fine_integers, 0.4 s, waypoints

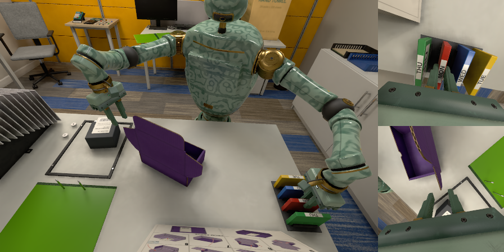R 645 -144 992, -5 19 -98, 100 0 -5, 34. L 500 536 834, 1 -1 -100, -89 -47 0, 13. Base. Camera 936 306 1409, -64 -35 -68, -51 86 4
64500,-14404,99152,-21069,-20869,-1480,3386,49950,53621,83425,26873,-16237,116,1333,0,0,0

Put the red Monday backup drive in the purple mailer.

64510,-14387,99106,-21067,-20869,-1479,3300,50025,53656,87984,26849,-16152,171,0,18,12,-4
